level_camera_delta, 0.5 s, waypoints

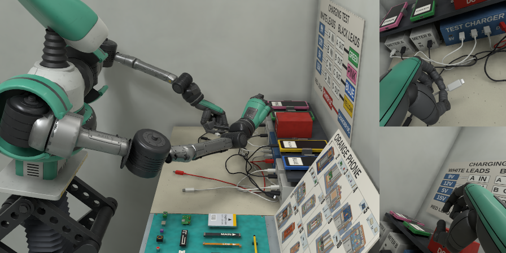R 225 526 1471, 46 40 80, 29 -91 29, 7, tips 17 31 106, 18 63 107, 6 43 74, -10 40 66, -21 39 60. L 83 648 1571, 7 96 -29, -97 -1 -26, 0, tips 18 -38 107, 19 -52 108, 7 -45 62, -10 -43 56, -22 -42 50. Base. Camera 714, -1 36 93, 100 2 0

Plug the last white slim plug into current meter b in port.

R499500500500500500500i500499500m500500501r500499500l500500500 L559502554498416497501t503479485i504519484m500500501r500500500l501501500 B500500500
